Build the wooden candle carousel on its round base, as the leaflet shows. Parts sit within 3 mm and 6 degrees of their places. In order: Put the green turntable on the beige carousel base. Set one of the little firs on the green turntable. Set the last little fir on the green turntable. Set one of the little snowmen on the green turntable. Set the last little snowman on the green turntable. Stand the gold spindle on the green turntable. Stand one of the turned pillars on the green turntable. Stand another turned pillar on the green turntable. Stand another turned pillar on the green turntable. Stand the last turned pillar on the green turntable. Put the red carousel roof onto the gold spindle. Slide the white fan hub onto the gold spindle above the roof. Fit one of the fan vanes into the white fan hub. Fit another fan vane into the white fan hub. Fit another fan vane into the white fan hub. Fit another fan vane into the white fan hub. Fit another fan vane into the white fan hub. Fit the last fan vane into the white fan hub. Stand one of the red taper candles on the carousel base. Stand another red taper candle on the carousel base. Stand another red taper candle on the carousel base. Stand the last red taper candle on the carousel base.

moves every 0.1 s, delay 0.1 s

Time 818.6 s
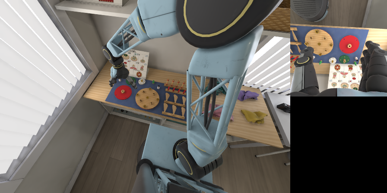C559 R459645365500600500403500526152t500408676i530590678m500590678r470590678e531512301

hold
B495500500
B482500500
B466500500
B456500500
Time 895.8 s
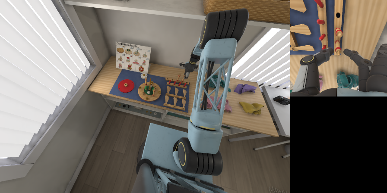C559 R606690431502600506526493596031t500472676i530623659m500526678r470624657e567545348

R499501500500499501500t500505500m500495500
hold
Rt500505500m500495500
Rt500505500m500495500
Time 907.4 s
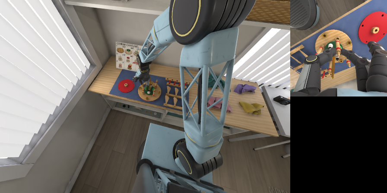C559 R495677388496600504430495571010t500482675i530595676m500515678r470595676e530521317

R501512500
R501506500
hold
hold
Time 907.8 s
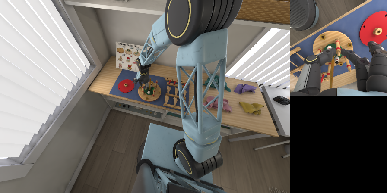C559 R495681388496600504430494571010t500482675i530595676m500515678r470595676e529522320

hold
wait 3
R501501499
R501503500
R501504500
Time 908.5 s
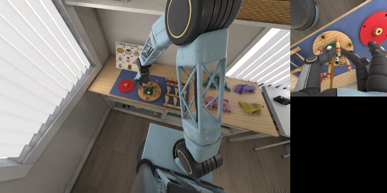C559 R495682388495600504430494571010t500482675i530595676m500515678r470595676e529523320

R500504500
R500505500
R500505500
R500505500
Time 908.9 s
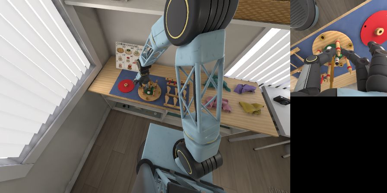C559 R495684388496600504430494571010t500482675i530595676m500515678r470595676e529524321

R500504500
R500504500
R500504500
hold
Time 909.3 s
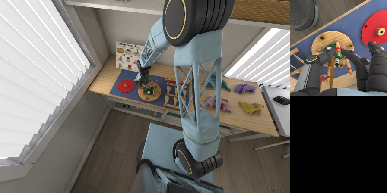C559 R495686388495600504430494571010t500482675i530595676m500515678r470595676e528525323

R500500500
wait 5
R501500499i500499500m500480492
R501499499t500506498m500490497
Rt500499500i500501500m500499500
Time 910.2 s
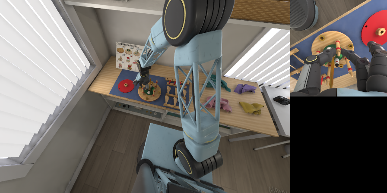C559 R495685388495600504430494571010t500482675i530594676m500515678r470595676e529525322

R500499500i500501500m500500499
Rm500500499
Rt500500499m500501500
R500499500t500499500m500501500
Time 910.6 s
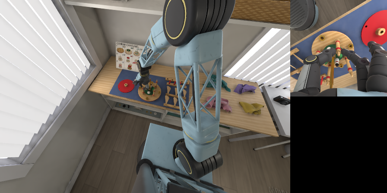C559 R495685388495600504430494571014t500480676i530596676m500517678r470595676e529524322

R500496500t500494500i500503498m500506500r500504498
R500492500t500490500i500515491m500511499r500516491
R499488498t500488500i500517491m500512500r500520489
R496486497500501499500t500488500i500516490m500512500r500520488
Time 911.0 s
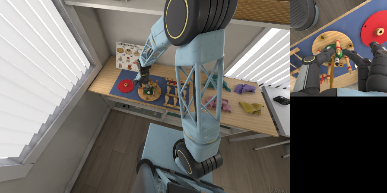C559 R494682388495600504430494571032t500471676i530608669m500526678r470608669e529523320

R486493493500505499500t500488500i500515489m500511500r500514489
R474503492500508500500t500488500i500511491m500511500r500508493
R464512502500509500500t500488500i500508494m500511500
R459516515500508500500i500504497m500509500
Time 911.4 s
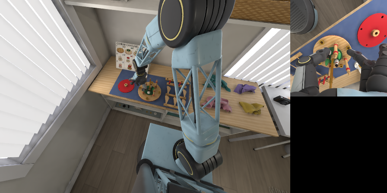C559 R485682387496600505437494578059t500458676i530623658m500540678r470619662e522524319

R455519527500507500500
R454520535501506500500r500505496
R455519538501505501500
R456519539501504501500r500505496
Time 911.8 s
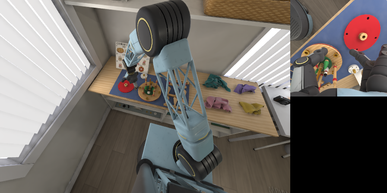C559 R465691400497600504445495583068t500453676i530624657m500545678r470621660e508538329

R458520539501504501500r500504496
R460523537501504501500r500502498
R469524529
R481524519501501501500
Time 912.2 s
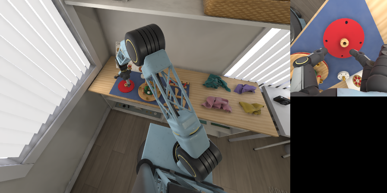C559 R448700415497600504449495586069t500453676i530624657m500545678r470624657e498556338

R492518509
R498512503
R500505500
R501501499501500500500
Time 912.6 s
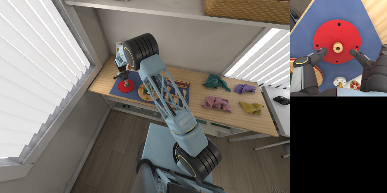C559 R446706417497600505450494586069t500453676i530624657m500545678r470624657e495562341

hold
R500499500
R500501500t500502500m500498500
R501508500t500505500m500495500
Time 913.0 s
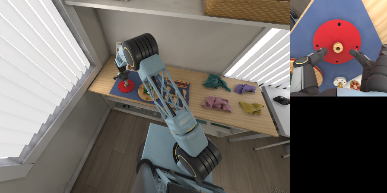C559 R446706417497600506450494586068t500453676i530624657m500545678r470624657e495561340

R501515500500501500500
R501515500t500505500m500495500
R500511500t500505500m500495500
R500506500t500505500m500495500
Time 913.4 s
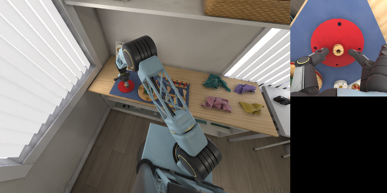C559 R446712417497600505450494587057t500459676i530624657m500539678r470624657e494565342

Rt500505500m500495500
Rt500505500m500495500
Rt500505500m500495500
Rt500505500m500495500
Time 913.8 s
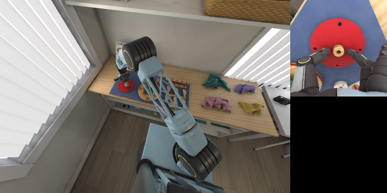C559 R446712417497600505450494587048t500462676i530624657m500533678r470624657e494565342

Rt500505500m500496500
Rt500505500m500496500
Rt500505500m500496500
Rt500499500m500496500
Rt500503499m500495499
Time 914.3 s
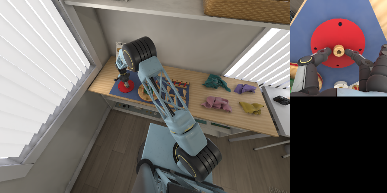C559 R446712418497600505450494587040t500466676i530624657m500529678r470624657e494565342

Rt500505499i500497503m500493498r500496503
Ri500496504r500495505
Rr500494505
Rt500505499m500492498r500495504
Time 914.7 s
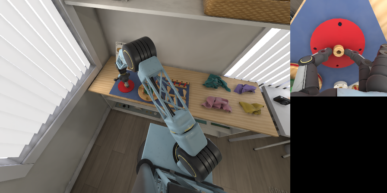C559 R446712418497600505450494587035t500469675i530620661m500527677r470620661e494566342

Rt500505499i500499501m500491498r500496503
R501499500t500505499i500499501m500490497r500496503
R501492500t500506499i500499501m500489497r500496503
R501482499t500507499i500498501m500488497r500495503
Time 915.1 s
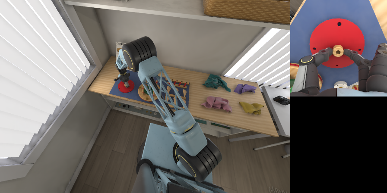C559 R446712417497600505450494587032t500469675i530619662m500524677r470615665e494565342

R504467498501503501500t500509498m500488496r500496503
R509455496500508500500t500510498i500498501m500486496r500497502
R517446495500514500500t500511497i500494504m500485495r500497502e508462476
R524445492500520500500t500512497i500492505m500483495r500497502
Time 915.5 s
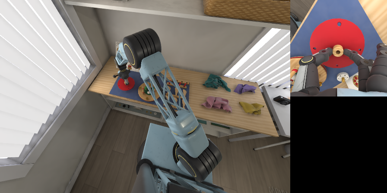C559 R450694416497600507461493592031t500470675i530615665m500524677r470610668e498552334

R530448489499524500500t500512496i500492505m500482494r500497502
R535451489499527500500t500513496i500494504m500481493r500497502
R537454488499529499500t500514496m500479493r500497502
R538456487499530499500i500497502m500478492r500496502
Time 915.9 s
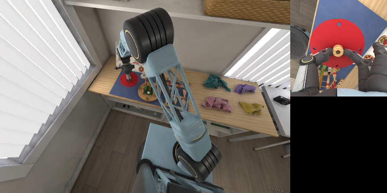C559 R464673411499600507499493600030t500471675i530606670m500524678r470607670e503535322

R541460487499531499500t500515495i500497502m500477491
R543463487499532500500t500516495i500497502m500476491r500497502
R547467487500532500500i500496502m500475490r500497501
R550473486499532499500t500517494m500474489r500497502
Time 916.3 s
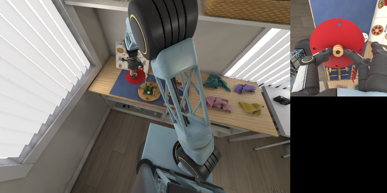C559 R483657406501600507545494589030t500471675i530603673m500524678r470603672e510523310

R553483485499532499500t500518494i500497501m500473489r500497502
R554491486499531499500t500519493i500497501m500472488r500497501
R549500488499526499500e506493490
R540506490500521499500t500520493i500497502m500470487r500497501
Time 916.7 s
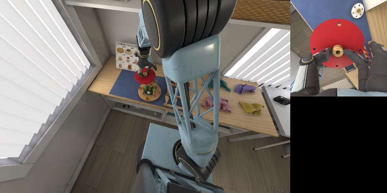C559 R505652400503600505579494561030t500471675i530599674m500524678r470598674e516517303

R524512494500513499500
R512512497499507499500i500497501r500497502
R504509499
R501505500
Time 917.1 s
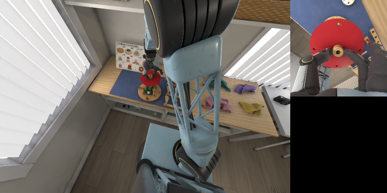C559 R512657398505600503586494550029t500471675i530595676m500524678r470596676e516518304

R500501500
R500500500
hold
hold
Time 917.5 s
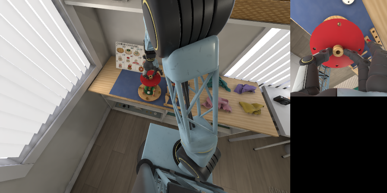C559 R512658398505600503586494550029t500471675i530595676m500524678r470595676e515518304

R500505501
R500512501
R500519501
R501522500
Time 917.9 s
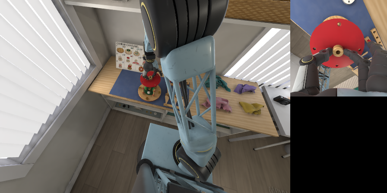C559 R512663398505600503586494550029t500471675i530595676m500524678r470595676e514520307

R501523499501500501500
R501522499
R501517499
R500511500
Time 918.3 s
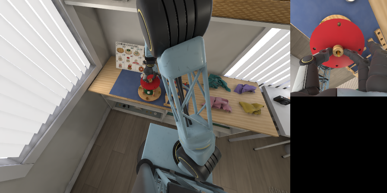C559 R512672398504600504586494550029t500471675i530595676m500524678r470595676e512523312

R500504500500500500500
hold
hold
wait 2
R500501500
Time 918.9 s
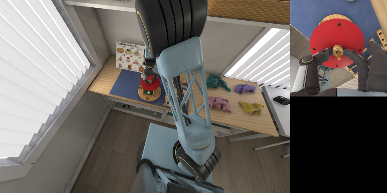C559 R512673398504600504586494550029t500471675i530595676m500524678r470595676e512524313

R500502500
R500503500
R500504499
R501505499
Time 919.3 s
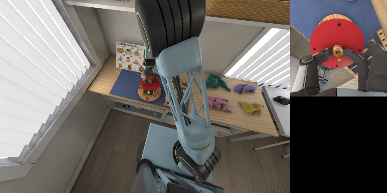C559 R512675398504600504586494550029t500471675i530595676m500524678r470595676e512525313

R501505500
R500504500
R500504500
R500505500
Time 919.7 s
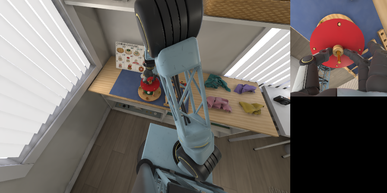C559 R512677398504600504586494550029t500471675i530595676m500524678r470595676e511526315

R500505500
hold
R500499500
hold
hold
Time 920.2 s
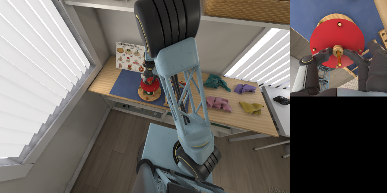C559 R512678398504600504586494550029t500471675i530595676m500524678r470595676e511526315

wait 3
R500499499t500518494i500499501m500472488r500499500
Rt500508498m500487496
Rt500499500i500500499m500500501r500501500
R501499500i500500499m500501500r500501500
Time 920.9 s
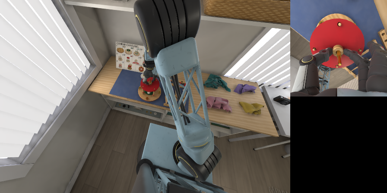C559 R512678398504600504586494550031t500470675i530594676m500525678r470595676e511526315

hold
R500499500t500500499i500501500m500500499
R500496500t500498500i500503499m500501500r500502499
R500492500t500494500i500507497m500507500r500507497
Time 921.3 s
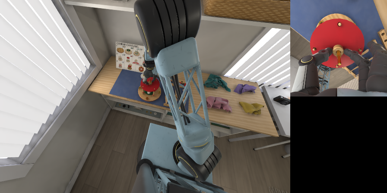C559 R512677398504600504586494550035t500469675i530596675m500527678r470596676e511526315

R499487502t500490501i500514493m500511500r500517491
R498485506500501500500t500492501i500520488m500509500r500516490
R493489518500503499500t500496500i500518488m500504500r500512492
R489496531500505499500t500500499i500514490r500506495
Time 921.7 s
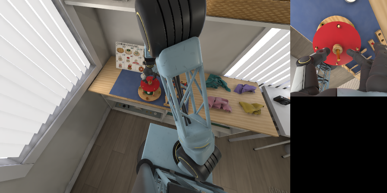C559 R510672402505600504587494549053t500460676i530615664m500536678r470611668e510526314

R484502546500507500500t500501500r500507494
R482507554500509500500i500505496r500513489
R483514557500509500500r500513489
R484521556501508500500
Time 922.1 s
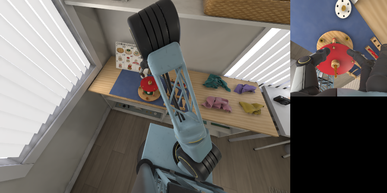C559 R503675424506600502592493538052t500461676i530624658m500536678r470619662e504540327

R487526555501507500500r500505496
R489530553501506500500r500505496
R490536548501505501500r500503497
R492541540501505501500r500501499
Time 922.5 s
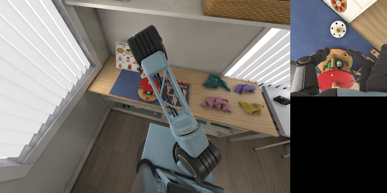C559 R497687446507600501595493529052t500461676i530624657m500536678r470624658e501562344

R496539526r500501499
R497534514
R499523505
R500514501
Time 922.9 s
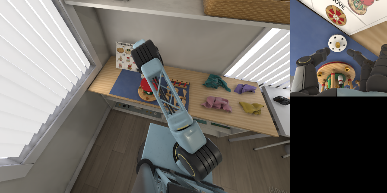C559 R496702454507600501596493526052t500461676i530624657m500536678r470623659e501577352

R500506499501501500500
hold
hold
hold
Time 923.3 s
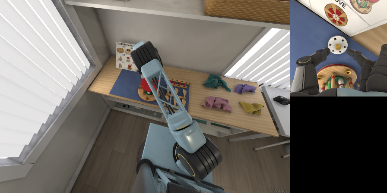C559 R496703454507600502596493525052t500461676i530624657m500536678r470623659e500577352

R501509500t500503500m500496500
R501517499t500505500m500495500
R500519499t500505500m500495500
R500512500t500505500m500495500
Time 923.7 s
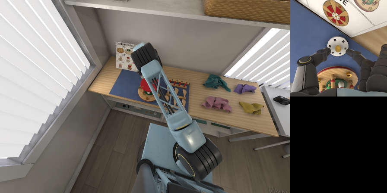C559 R496709453507600502596493526044t500465676i530624657m500532678r470623659e500580353

R501506500t500505500m500495500
Rt500505500m500495500
Rt500505500m500495500
Rt500505500m500495500
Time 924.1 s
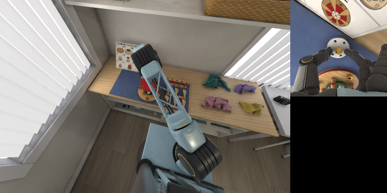C559 R496710454507600502596493526032t500470676i530624657m500526678r470623659e500581354

R500500500t500505500m500495500
Rt500505500m500495500
Rt500505500m500495500
Rt500505500m500495500
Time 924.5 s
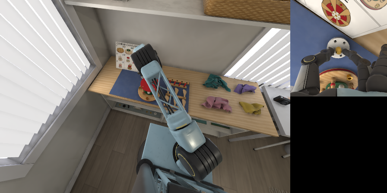C559 R496711454507600502596493526021t500476676i530624657m500520678r470623659e500581354

Rt500505500m500495500
Rt500505500m500500499
Rt500503499m500494498r500501499
R500499500t500507497i500494505m500486494r500498502
R500492500t500512495i500493506m500477491r500494505
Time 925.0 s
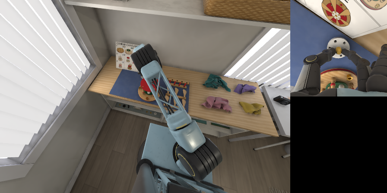C559 R496710454507600502596493526015t500479676i530623658m500518678r470622659e500581354

R501483499t500513495i500492506m500478491r500491507
R502468495t500514494i500492506m500478491r500491507e498478489
R502455491500501500500i500492506m500479491r500494504
R503447483500503500500i500492505r500498502
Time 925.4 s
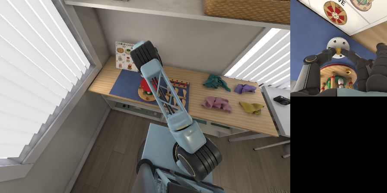C559 R496698452507600502597493525014t500480675i530613666m500517678r470609669e500572349

R508446475500505500500t500513495i500492505
R510448467500506500500i500492505r500501499
R510451461499507500500i500492505r500499501
R511454458499508500500i500492504r500496502
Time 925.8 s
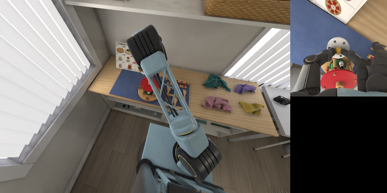C559 R500676438506600503598494516014t500480675i530603672m500517678r470608670e501551336

R512456457499508499500
R512457455499509499500i500495502r500498501
R513460453498510500500i500496502r500496502
R515467450498511500500e507465457
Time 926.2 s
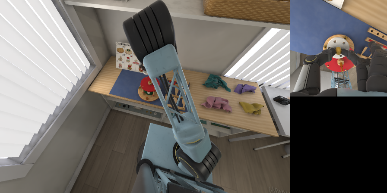C559 R506658419506600502600494503014t500480675i530596676m500517678r470604672e504531318

R515476449499510499500
R512489455499508499500r500496502
R511500465498506499500
R507509480
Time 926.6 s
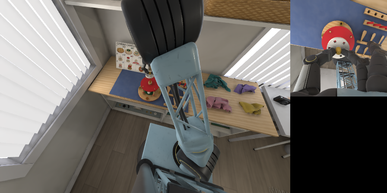C559 R511652400506600501599494491014t500480675i530594677m500517678r470599675e508521303

R502512491499501499500
R500510498r500498501
R500506500
hold
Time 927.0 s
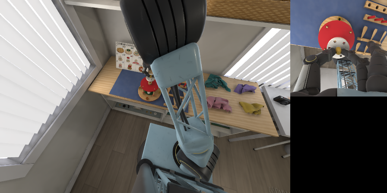C559 R512656398507600500599493490014t500480675i530594677m500517678r470597676e507521303

hold
hold
R501500500500501501500
R500501500500502501500
R500503500500502501500
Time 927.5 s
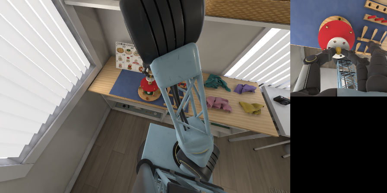C559 R512656398506600500599494489014t500480675i530594677m500517678r470597676e507521304

R500504500
R501505500
R500505499
R500505499
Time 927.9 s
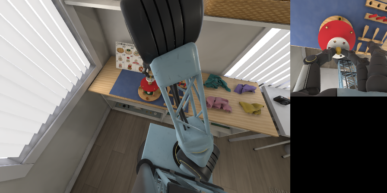C559 R512658398506600499599494488014t500480675i530594677m500517678r470597676e507522305

R500504500
R501504500
R500504500
R500505500
